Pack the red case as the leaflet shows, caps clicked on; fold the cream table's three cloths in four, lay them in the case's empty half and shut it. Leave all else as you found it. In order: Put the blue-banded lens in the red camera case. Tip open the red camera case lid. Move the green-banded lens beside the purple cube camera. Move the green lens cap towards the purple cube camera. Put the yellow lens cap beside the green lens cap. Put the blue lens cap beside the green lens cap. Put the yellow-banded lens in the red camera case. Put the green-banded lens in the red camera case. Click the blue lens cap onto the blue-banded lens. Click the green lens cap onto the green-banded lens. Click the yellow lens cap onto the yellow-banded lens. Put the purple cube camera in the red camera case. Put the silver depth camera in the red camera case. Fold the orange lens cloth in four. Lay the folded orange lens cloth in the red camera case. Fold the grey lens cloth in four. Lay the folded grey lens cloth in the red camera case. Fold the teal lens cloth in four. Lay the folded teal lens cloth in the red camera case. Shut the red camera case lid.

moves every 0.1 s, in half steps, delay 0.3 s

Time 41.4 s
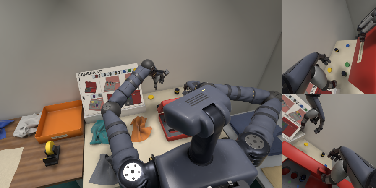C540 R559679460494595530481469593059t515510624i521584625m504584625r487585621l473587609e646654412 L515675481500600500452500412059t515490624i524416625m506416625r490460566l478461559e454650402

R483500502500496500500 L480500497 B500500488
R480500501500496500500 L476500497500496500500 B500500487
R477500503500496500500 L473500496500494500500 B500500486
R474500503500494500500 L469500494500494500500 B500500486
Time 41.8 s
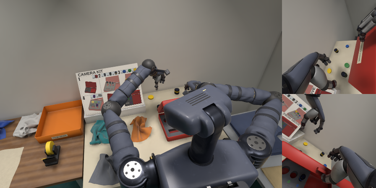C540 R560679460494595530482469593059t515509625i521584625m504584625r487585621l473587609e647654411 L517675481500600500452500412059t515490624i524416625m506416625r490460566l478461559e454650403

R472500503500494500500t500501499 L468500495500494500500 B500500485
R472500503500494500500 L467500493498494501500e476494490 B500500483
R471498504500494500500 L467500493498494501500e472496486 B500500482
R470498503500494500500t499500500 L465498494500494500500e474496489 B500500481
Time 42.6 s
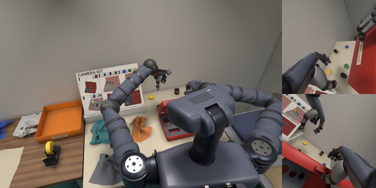C540 R562679460495595530483470594060t515509624i521584625m504584625r487585621l473587609e647654407 L519675482500600500451500413059t515490624i524416625m506416625r490460566l478461559e451650408

R462500505501492502500 L455498492500492500500 B500500478
R459500504500492500500 L452500492500492500500 B500500477
R455500506500490500500t500501500 L450500491500490500500 B500500476
R455498506500490500500 L448500492498490501500 B500500476
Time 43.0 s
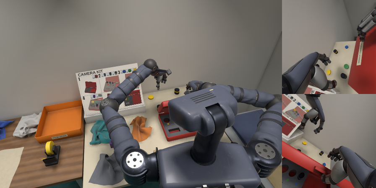C540 R562679460494595530484469594060t515509624i521584625m504584625r487585621l473587609e647654404 L519675482500600500450500413059t515490624i524416625m506416625r490460566l478461559e450651411

R455500506500490500500 L448500492498490501500 B500500476
R454500507500490500500 L445500491500490500500 B500500476
R453500505500490500500 L445500491500492500500e461498478 B500500475
R453498505502490499500 L443500492500492500500e460494476 B500500475
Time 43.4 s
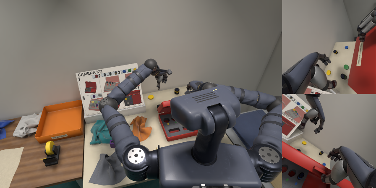C540 R562679459495595530484470594060t515509624i521584625m504584625r487585621l473587609e647654402 L520675482500600500450500413059t515490624i524416625m506416625r490460566l478461559e449652413

R451500506502490499500t500502500 L443498492500490500500e460500476 B500500475
R451500506501490502500 L445500491500490500500e459504474 B500500475
R451500506501490502500 L443500492500490500500 B500500475
R451500506500490500500 L442500490498490501500 B500500475
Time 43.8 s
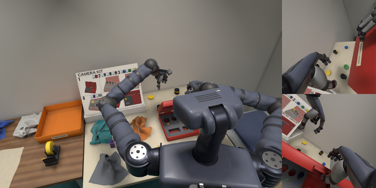C540 R563679459495595530483469594060t515509624i521584625m504584625r487585621l473587609e646653398 L520675482500600500450500414059t515490624i524416625m506416625r490460566l478461559e446652416

R451496506500490500500 L442498490498490501500 B500500475
R453498505500490500500 L442500490500490500500 B500500475
R453500505500490500500 L443500492500490500500 B500500475
R451500506501490502500 L445500491500490500500 B500500475
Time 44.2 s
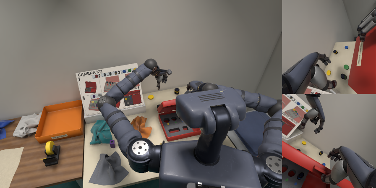C540 R562679460495595530483469594059t515510624i521584625m504584625r487585621l473587609e645653396 L520675482500600500450500414059t515490624i524416625m506416625r490460566l478461559e446652417

R451500506501490502500 L445500491500490500500 B500500476
R453500505500490500500t500501500 L445500491500490500500 B500500477
R453500505500490500500 L443500492498490501500 B500500477
R453498505500490500500 L445500491498490501500 B500500477
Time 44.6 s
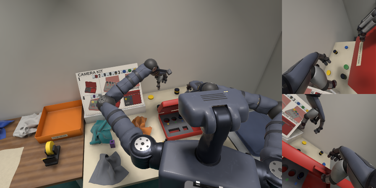C540 R562679460495595530484469594059t515510624i521584625m504584625r487585621l473587609e644653392 L520675482500600500450500414059t515490624i524416625m506416625r490460566l478461559e444654419

R455500506500492500500t501500500 L448500492500490500500 B500500478
R455500506500492500500 L450500491500492500500 B500500479
R457500505500490500500 L450500491500492500500 B500500480
R457498505500490500500 L451498492500492500500 B500500480
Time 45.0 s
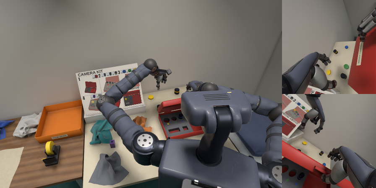C540 R562678460495595530483469594059t515510624i521584625m504584625r487585621l473587609e642652389 L519675482500600500450500413059t515490624i524416625m506416625r490460566l478461559e443654420

R460500506501492502500 L453498493500492500500 B500500481
R462500505501492502500 L457500491500492500500e471494472 B500500482
R463500504500492500500 L457500491498492501500 B500500483
R465498503500494500500 L458498493498492501500 B500500484
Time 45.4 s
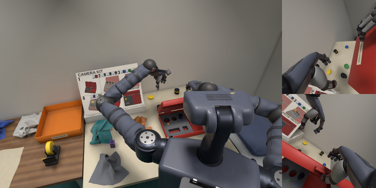C540 R561678460495595530482470594060t515509624i521584625m504584625r487585621l473587609e640652386 L518675482500600500450500413059t515490624i524416625m506416625r490460566l478461559e442655420

R465500503500494500500 L460500494500492500500 B500500485
R468500504500494500500 L463502495500494500500 B500500486
R471500504500494500500t500501501 L465500494500494500500 B500500487
R472498503502494499500 L469500494500494500500 B500500488
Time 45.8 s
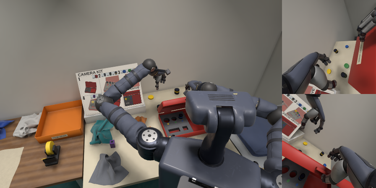C540 R560679460494595530482470594060t515509624i521584625m504584625r487585621l473587609e639652384 L517675482500600499451499413059t515490624i524416625m506416625r490460566l478461559e442654420

R474498503502494499500 L472500495500494500500 B500500489
R477500503501496502500 L472498495500496500500 B500500490
R479500502501496502500t501502500 L475498495500496500500 B500500492
R480500501500496500500t501502499 L478500496500496500500 B500500493
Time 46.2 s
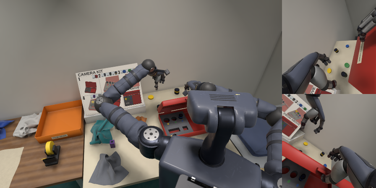C540 R559679460495595530481469593060t515509625i521584625m504584625r487585621l473587609e636651382 L516675481500600500452500412059t515490624i524416625m506416625r490460566l478461559e441654419

R483500502500496500500 L480500497500496500500 B500500494
R485500501 L482500496 B500500495
R488498499500498500500 L486500496500498500500 B500500497
R491498500500498500500 L489500497 B500500498
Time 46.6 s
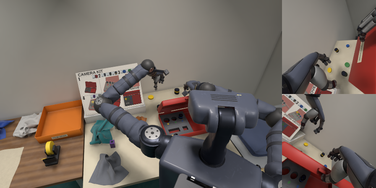C540 R558679460494595530481469593059t515510625i521584625m504584625r487585621l473587609e635651382 L515675481500600500453500412059t515490624i524416625m506416625r490460566l478461559e440654418

R494498501500498500500 L492500498500498500500
R494500501 L495500498
R493500499500498500500 L495500498
hold
